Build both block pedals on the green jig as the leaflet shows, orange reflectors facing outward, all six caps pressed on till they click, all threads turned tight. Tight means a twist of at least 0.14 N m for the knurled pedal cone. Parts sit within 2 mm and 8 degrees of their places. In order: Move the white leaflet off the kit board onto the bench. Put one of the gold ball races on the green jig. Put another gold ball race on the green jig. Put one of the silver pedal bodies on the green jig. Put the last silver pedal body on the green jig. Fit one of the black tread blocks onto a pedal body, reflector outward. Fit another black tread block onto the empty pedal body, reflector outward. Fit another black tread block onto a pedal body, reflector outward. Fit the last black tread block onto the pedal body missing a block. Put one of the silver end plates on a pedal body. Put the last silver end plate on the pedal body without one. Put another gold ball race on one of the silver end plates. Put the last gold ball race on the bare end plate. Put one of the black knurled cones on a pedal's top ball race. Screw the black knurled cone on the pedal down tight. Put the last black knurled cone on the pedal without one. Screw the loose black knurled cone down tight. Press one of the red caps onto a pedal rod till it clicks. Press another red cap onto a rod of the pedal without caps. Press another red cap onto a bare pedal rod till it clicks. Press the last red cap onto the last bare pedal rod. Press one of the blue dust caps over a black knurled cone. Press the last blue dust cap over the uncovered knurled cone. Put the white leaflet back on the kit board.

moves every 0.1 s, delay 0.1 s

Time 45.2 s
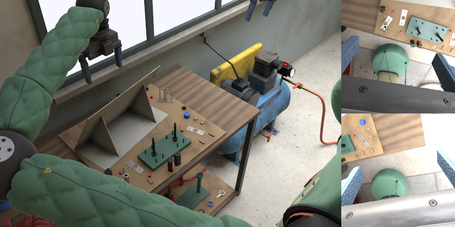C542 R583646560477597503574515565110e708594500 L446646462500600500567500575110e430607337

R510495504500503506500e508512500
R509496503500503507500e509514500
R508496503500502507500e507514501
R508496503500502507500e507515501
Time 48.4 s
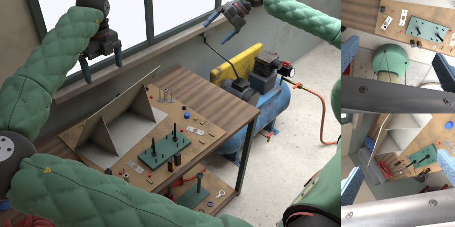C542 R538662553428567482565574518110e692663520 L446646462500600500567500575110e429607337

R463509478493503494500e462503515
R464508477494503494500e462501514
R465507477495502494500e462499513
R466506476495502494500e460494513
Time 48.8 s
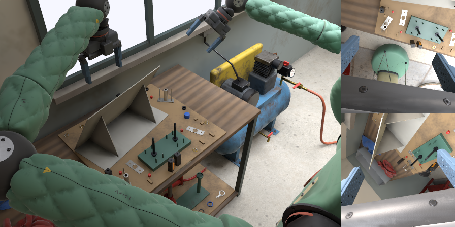C542 R520668543435572477573568508110e675662527 L446646462500600500567500575110e430607337

R467504476496503493500e461491512
R469503476497504493500e463491510
R471502477498503493500e463489509
R472502477498503493500e464487508
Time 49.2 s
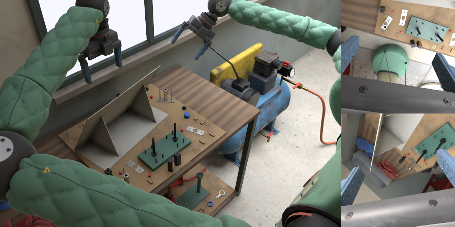C542 R507670533441577476580561501110e661657531 L446646462500600500567500575110e430607337

R474503478499504493500e465486507
R476501480500504493500e465483506
R478501480501504493500e465482505
R479499481501504494500e467483504
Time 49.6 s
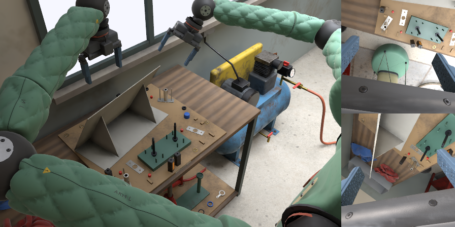C542 R497672525448583478585553497110e652651532 L446647462500600500567500575110e430607337

R481499483501504494500e469482502
R483500484502504494500e470481502
R484500484503505494500e470480501 Le501505508
R486498486503505494500e471478499
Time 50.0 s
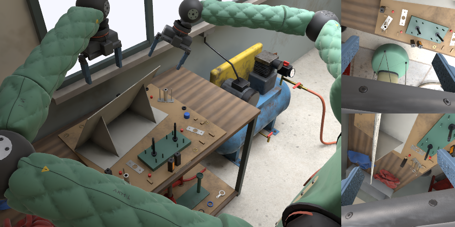C542 R489672519454587483589545492110e641642533 L446646462500600500567500575110e429606337

R488500488503505494500e474483499
R488496490503505495500e473479498
R491498491503505495500e475479497
R492498492504505495500e477483497
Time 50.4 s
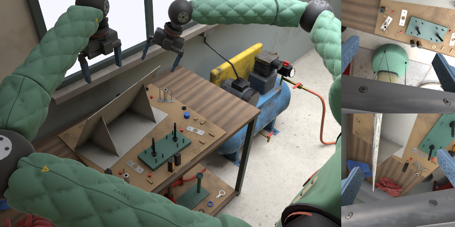C542 R484673514461592490592538487110e632632532 L446646462500600500567500575110e430606337

R492496494504505496500e477481496
R493497494504505496500e478482496
R494497495504505497500e481485496
R495496496504505497500e481482495
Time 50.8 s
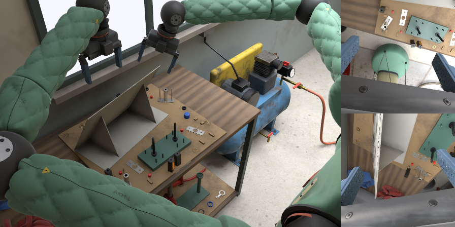C542 R480672512466594498593533482110e626623531 L446646462500600500567500575110e430607337

R496496497504505497500e482484495
R497495498504505497500e482486495
R497496498504504497500e483487495
R498496499504504498500e484488495
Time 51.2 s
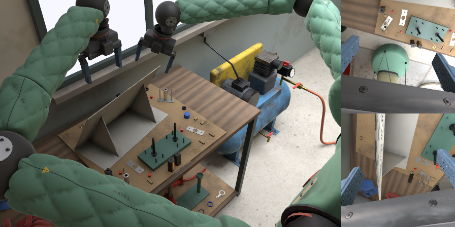C542 R479671512471595507593530477110e620613528 L446646462500600500567500575110e430607337

R498496499504504498500e484489495
R498496499503503499500e486491496
R499496499503503499500e487493496
R500496500503503499500e487493496
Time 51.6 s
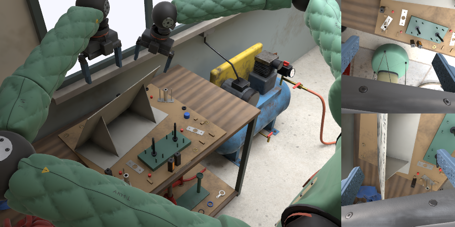C542 R478670512473595512592530474110e618608526 L446646462500600500567500575110e430607337

R500496499502502499500e487496497
R500496499502502499500e487496497
R500497499e489498498
R500497499501501500500e490499498
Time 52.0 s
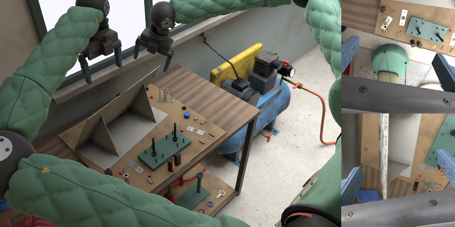C542 R478669512475595516591529472110e617604525 L446646462500600500567500575110e430607337

R500498500501501500500
hold
hold
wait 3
R501497497
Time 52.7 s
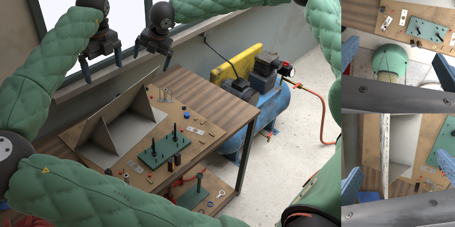C542 R477669512475595517591529471110e616603524 L446646462500600500567500575110e430607337

hold
hold
hold
R492497496500502500500 L504492493500501499500
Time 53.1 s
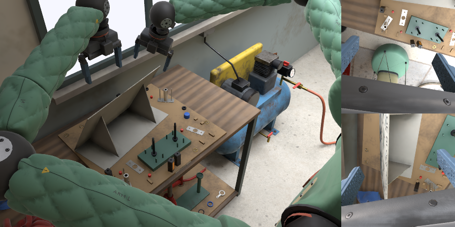C542 R478669512475595517591529471110e616603524 L446646462500600500567500575110e430607337

R483498492500504501460 L509488487499502497500
R473506482499508503460 L516499477499503495500
R467516474499512505460e457506493 L523515470499504494500
R464525476499514505460e454509492 L523529471498504492500
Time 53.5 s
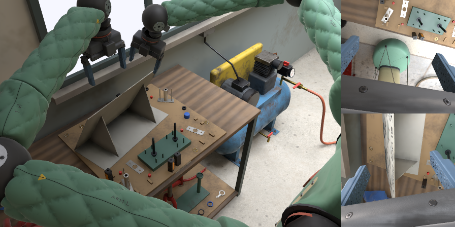C542 R469671507474595518587531463080e609602523 L452646456505600499569498572110e429607333

R465527484499513506470e457514493 L521537476498505491500
R474528493499510505500e466518496 L519543482498505491500
R484523500499507503500e476517498 L517543484498505491500
R494512501499504502500e485513499 L518545485498506491500
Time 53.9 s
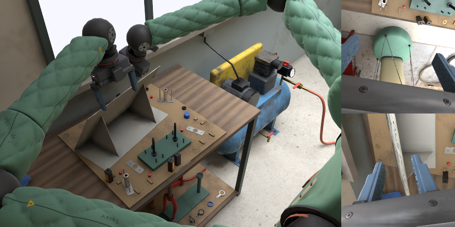C542 R456683502471593522577536448040e595606520 L460663447517598495573490567110e425617326

R500502500 L516544486498505492500
L514543487499504492500e495531498
L512541488499504492500e496528498
L508536491499504494500
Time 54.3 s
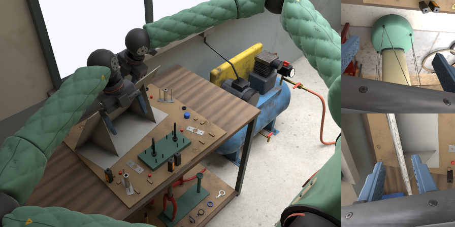C542 R455685502470593521576537446040e592607520 L466682441528596492576482562110e422629322

L505527495500503496500
L503514499500501498500
hold
hold
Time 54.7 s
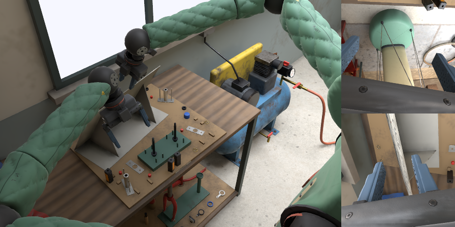C542 R455685502470593521576537446040e592607520 L467692439533594490577479560110e421637321

hold
L501498499
hold
R501499501 L501497499
L502497499
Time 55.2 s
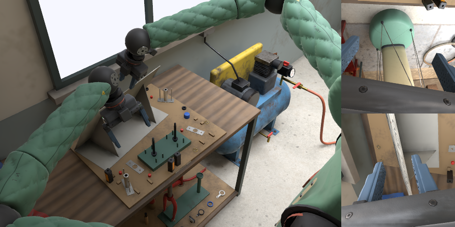C542 R455685502470593521576537446040e592607520 L467692439533594490577479560110e421637321

R502499500
hold
hold
R501513505503500504500
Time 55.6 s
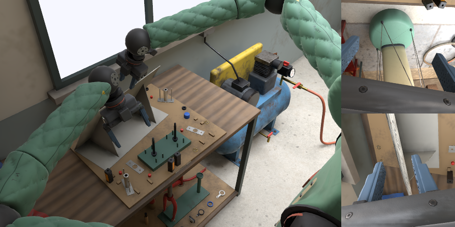C542 R455685502470593521576537446040e593607520 L468691439533594490577479560110e421637321

R500527509505500508500
R497534510505500508500e493522504
R493532509504500506500e487520501
R490528507503500504500
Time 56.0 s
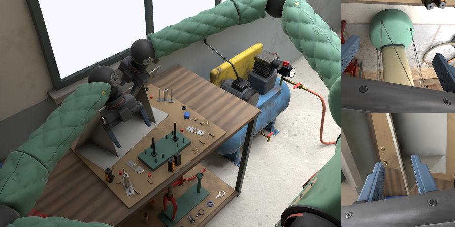C542 R454695505463589526572545448040e594612521 L468691439533594490577479560110e421637321

R491521507502500503500
R494513505
R498507502
R500502500
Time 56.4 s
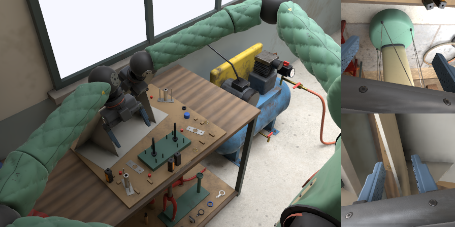C542 R450705508459587529570550449040e590618522 L468691439533594490577479560110e421637321

hold
hold
R501499500500500500460
hold
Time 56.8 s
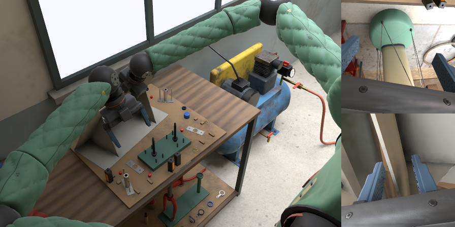C542 R450706509459587529570550449040e590619522 L468691439533594490577479560110e421637321

R501498499
hold
hold
hold
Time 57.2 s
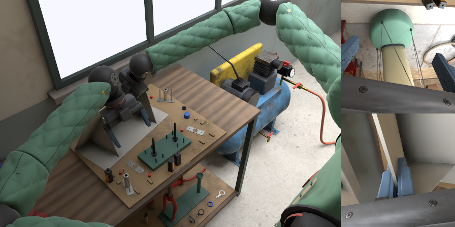C542 R450706508459587529570550449003e590619522 L468691439533594490577479560110e421637321

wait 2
R501481500e495495497
R501463500e498486496
R501448500e501482496
R504445500501500501500e504484497
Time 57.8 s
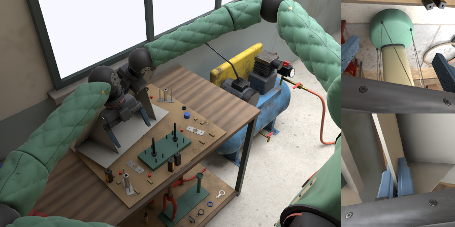C542 R449699509460587528571549449003e591614521 L468692439533594490577479560110e421637321

R513447504e512484499
R524455510e523488503
R536466517e533494507
R544475522e540499509
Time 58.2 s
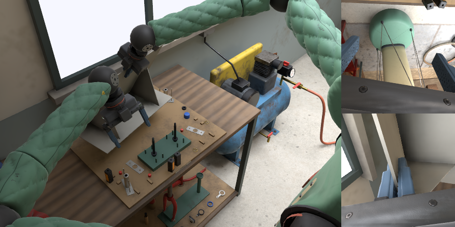C542 R455678511460587529571549449003e599605521 L468691439533594490577479560110e421637321

R548482524500498500500e544503510
R547487524500495499500e543507509
R547490525500490497500e544511508
R548493526499485496500e545515507
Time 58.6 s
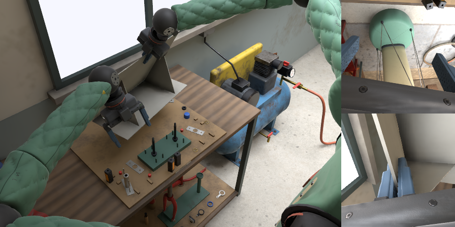C542 R473670521459587527573549452003e620604525 L468691439533594490577479560110e421637321

R545493528499482496500e542517506
R544493529499481496500e538518505
R543495531499479497500e535518503
R540497532499479498500
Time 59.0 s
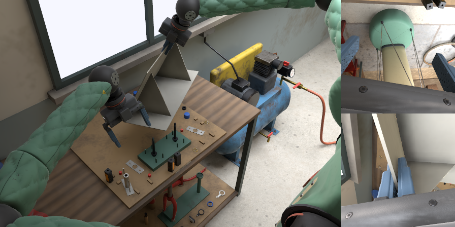C542 R493668533460591515586542472003e642610528 L468691439533594490577479560110e421637321

R539498533500479498500
R537500533500479499500
R536503532499479500500e517518501
R537504533498478501500e514517501
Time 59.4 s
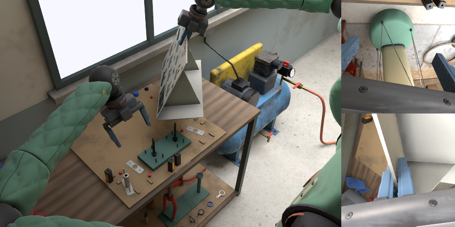C542 R510669548461592500592539501003e657619528 L468691439533594490577479560110e421637321

R537505533499478501500e511517501
R537508533499478502500e509517501
R537511532499479503500e507518501
R537514531499480504500e505516501
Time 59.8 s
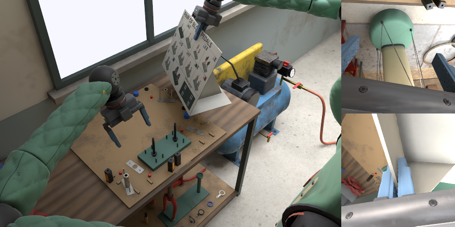C542 R525672563462591484586541530003e666626528 L468691439533594490577479560110e421637321

R535519530499481504500
R534523528499481505500
R531532525499484505500
R526538520499488504500e494517503
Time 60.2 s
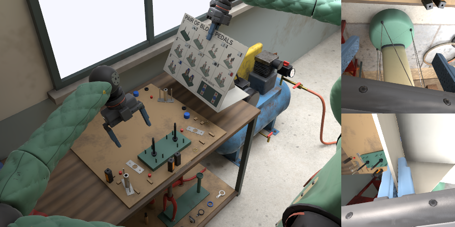C542 R540681577464588470570547553003e671633528 L468691439533594490577479560110e421637321

R518544514499493502500e490516504
R511545509e487515505
R505538503
R502527500
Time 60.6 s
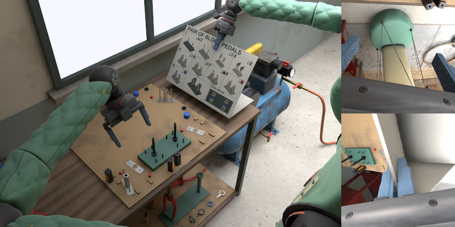C542 R549702585464586465562550561003e671641528 L468691439533594490577479560110e421637320

R501515498
R501507498
hold
hold
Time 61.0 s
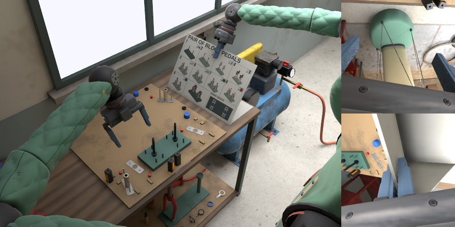C542 R549709585464587465562550560003e671642529 L468691439533594490577479560110e421637320

hold
R500499498500500500527
hold
hold
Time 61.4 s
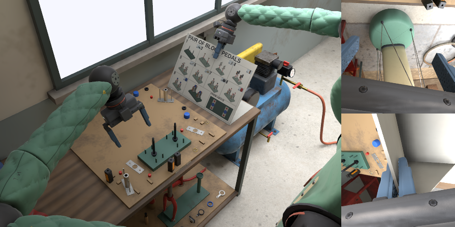C542 R549709585464587465562550561016e671642529 L468691439533594490577479560110e421637321

hold
R503490501 L505503503500501500460
R508477507 L514511510500502501460
R513466512503498499500e495490500 L523520517499504502460
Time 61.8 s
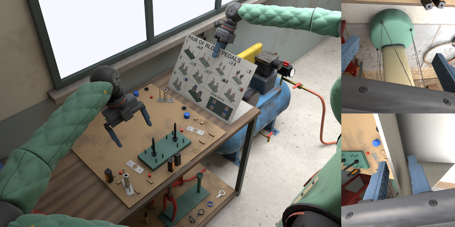C542 R550707585464587465562550560030e671642529 L469693441533594490578479559110e421637322

R516460514507494498500e493486501 L530527523498507503500e508511547
R513459509512489495500e490484502 L534532525498510504500e511511553
R506461502518482491500e486481502 L537533524498511504500e514512557
R499466494522478487500e481480503 L538532521497512504460e516514557
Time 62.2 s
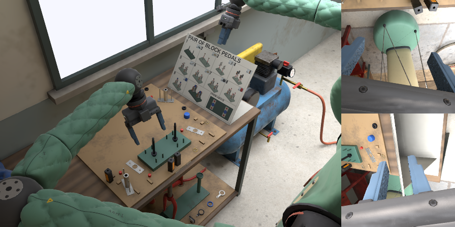C542 R555691591472592473556538573030e672637528 L482705451527595483585485550084e424641338

R493468490522476485500e476478504 L538530520497513504461e521514556
R491475490518478486500 L540530521496513503500e524515559
R491489493512484489500 L539529522496512503500
R493497496507491493500 L538530525496513503500
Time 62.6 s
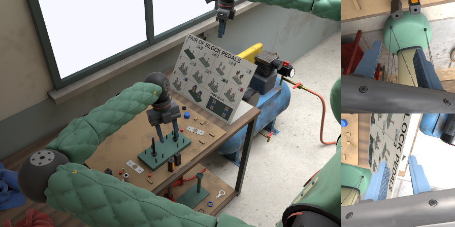C542 R553680588495600496533505594030e668628528 L499719461518594473594491534038e431645361

R497500497503496497500 L534529528496513503500
L531531530495513503500
L528531532495512502500
L525534532495511502500e545522553
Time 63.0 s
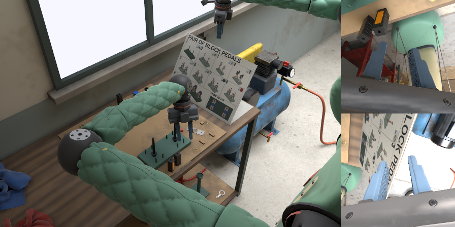C542 R552681588500600500527500596030e665626528 L513733474508592463599497516035e444652384

L522535531495511502500
L517533523496509501500
L512531512497507501500
L505522504499504501500
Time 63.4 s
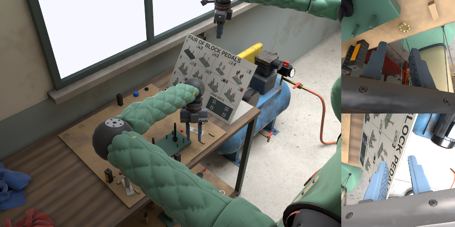C542 R551681588500600500527500596030e665626528 L521748486501589455600499502035e460661403

L502509500500502500500
hold
hold
hold
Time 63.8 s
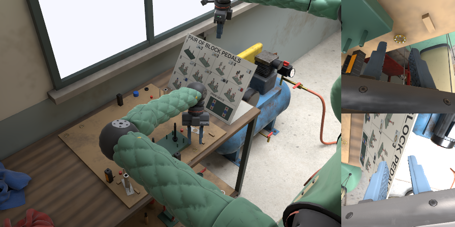C542 R551681587500600500527500596030e665626528 L522752487500589454600499498035e464664406

hold
hold
R499498497 L499499498
hold
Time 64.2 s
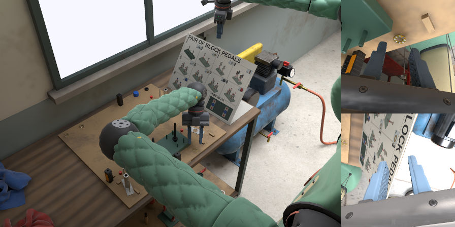C542 R552681588500600500527500596030e665626528 L522752487500589454600500498035e464664406

hold
hold
L501505495
L502511491
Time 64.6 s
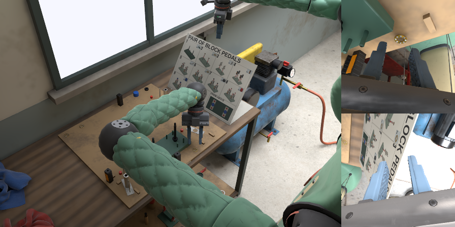C542 R551681587500600500527500596030e665626528 L522753487500589454600500499035e464664406

L502513490
L501511492
L500508494
L500503496
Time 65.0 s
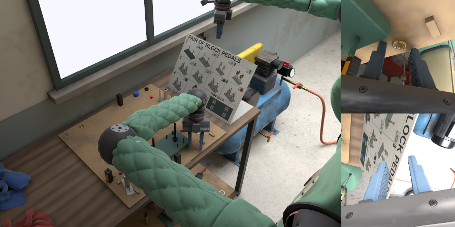C542 R551681587500600500527500596030e665626528 L523759483500589454600500499035e463668404

L500500498
hold
L500499499501500500466
hold
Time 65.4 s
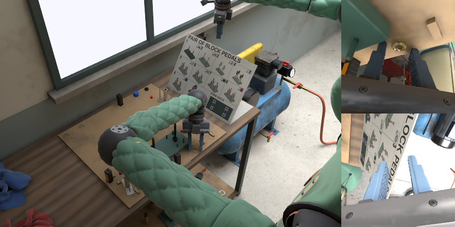C542 R551681587500600500527500596030e665626528 L523759483500589454600500499035e463668404

hold
hold
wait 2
R496506488500500499504 L500484505
R492516477499500497500 L498469511
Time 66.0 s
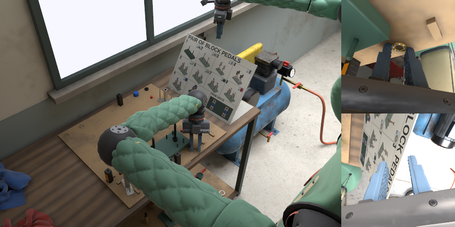C542 R551681587500600500527500596030e665626528 L523759483500589455600500499020e463668404

R490526467499500495500 L490458510
R489533463498500494500 L481457502
R491538463498500493500e479508505 L473458494e489477491
R494541466498500492500e479508505 L467462488
